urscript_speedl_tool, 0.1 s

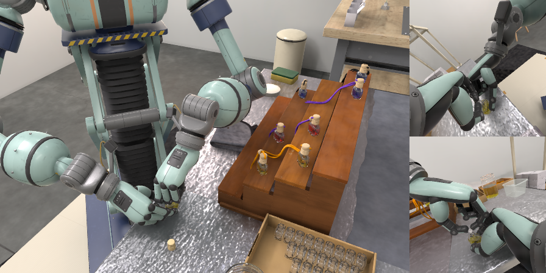R -89 594 531, 68 62 40, 51 0 -86, 5, tips 16 33 124, 15 61 125, 7 45 63, -10 43 56. L -82 566 529, 0 100 0, 53 0 85, 0, tips 18 -35 106, 19 -53 108, 6 -45 67, -10 -41 59. Camera 609, -1 59 81, 100 1 0

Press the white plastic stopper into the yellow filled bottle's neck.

speedl(in_tool([0.000, 0.000, 0.000, 0.00, 0.00, 0.00]), a=5) # right
rq_move(255) # right
set_thumb([0.000, 0.000, 0.000]) # right
set_index([0.000, 0.000, 0.000]) # right
set_middle([0.000, 0.000, 0.000]) # right
set_ring([0.000, 0.000, 0.000]) # right
speedl(in_tool([-0.003, 0.002, 0.012, 0.00, 0.00, 0.00]), a=5) # left
rq_move(255) # left
set_thumb([0.000, 0.000, 0.000]) # left
set_index([0.000, 0.000, 0.000]) # left
set_middle([0.000, 0.000, 0.000]) # left
set_ring([0.000, 0.000, 0.000]) # left
